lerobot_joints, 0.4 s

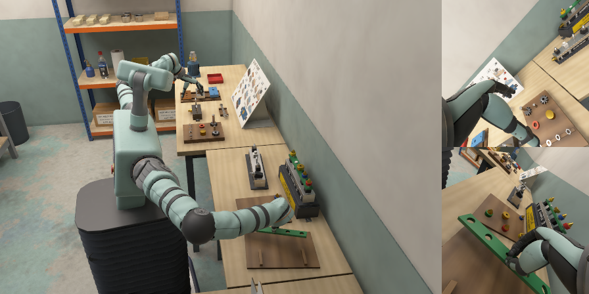R joints 59 97 -63 102 142 -54 -42, 472 -367 70, 0 0 -100, 51 86 0, 8, tips 14 30 102, 17 43 101, 3 58 107. L joints -26 85 71 126 126 -104 60, 351 422 265, 0 0 -100, -100 0 0, 81, tips 13 10 103, 18 -89 104, 3 -90 105. Torso joints 194. Base. Camera 57 -1152 1002, 22 80 -55, 96 -28 -1
{"right_j1.pos": 59.5, "right_j2.pos": 97.3, "right_j3.pos": -63.2, "right_j4.pos": 102.4, "right_j5.pos": 142.3, "right_j6.pos": -53.6, "right_j7.pos": -41.6, "right_grip.pos": 9, "right_thumb_x.pos": 14.3, "right_thumb_y.pos": 30.4, "right_thumb_z.pos": 102.5, "right_index_x.pos": 16.9, "right_index_y.pos": 43.1, "right_index_z.pos": 101.2, "right_middle_x.pos": 3.3, "right_middle_y.pos": 58.1, "right_middle_z.pos": 107.0, "left_j1.pos": -26.5, "left_j2.pos": 84.9, "left_j3.pos": 70.9, "left_j4.pos": 126.4, "left_j5.pos": 125.8, "left_j6.pos": -103.6, "left_j7.pos": 59.9, "left_grip.pos": 100, "left_thumb_x.pos": 12.7, "left_thumb_y.pos": 10.3, "left_thumb_z.pos": 103.3, "left_index_x.pos": 17.8, "left_index_y.pos": -89.0, "left_index_z.pos": 104.3, "left_middle_x.pos": 3.5, "left_middle_y.pos": -89.5, "left_middle_z.pos": 105.3, "t1.pos": 193.7, "forward.pos": 0.0, "left.pos": 0.0, "turn_left.pos": 0.0}

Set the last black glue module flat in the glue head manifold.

{"right_j1.pos": 70.4, "right_j2.pos": 92.9, "right_j3.pos": -67.4, "right_j4.pos": 120.7, "right_j5.pos": 101.7, "right_j6.pos": -45.4, "right_j7.pos": 16.5, "right_grip.pos": 13, "right_thumb_x.pos": 12.8, "right_thumb_y.pos": 29.3, "right_thumb_z.pos": 103.6, "right_index_x.pos": 17.9, "right_index_y.pos": 51.1, "right_index_z.pos": 104.1, "right_middle_x.pos": 3.2, "right_middle_y.pos": 51.5, "right_middle_z.pos": 103.8, "left_j1.pos": -26.4, "left_j2.pos": 85.0, "left_j3.pos": 70.8, "left_j4.pos": 126.4, "left_j5.pos": 125.8, "left_j6.pos": -103.5, "left_j7.pos": 59.9, "left_grip.pos": 100, "left_thumb_x.pos": 12.7, "left_thumb_y.pos": 10.3, "left_thumb_z.pos": 103.3, "left_index_x.pos": 17.8, "left_index_y.pos": -89.0, "left_index_z.pos": 104.3, "left_middle_x.pos": 3.5, "left_middle_y.pos": -89.5, "left_middle_z.pos": 105.3, "t1.pos": 193.7, "forward.pos": 0.0, "left.pos": -0.1, "turn_left.pos": 0.0}
